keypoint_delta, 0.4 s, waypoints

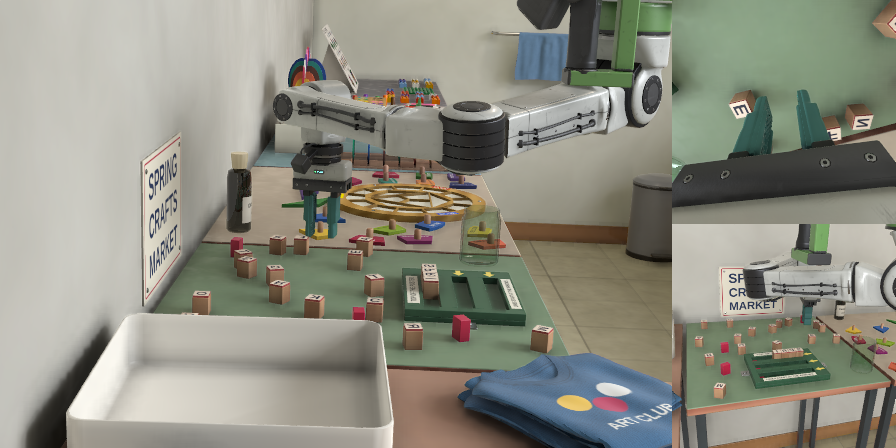R -11 438 1760, 1 100 0, -97 1 24, 30. Base. Camera 508, 1 24 97, 100 -3 0

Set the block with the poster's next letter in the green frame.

R420515582497500497499499505 B500500500
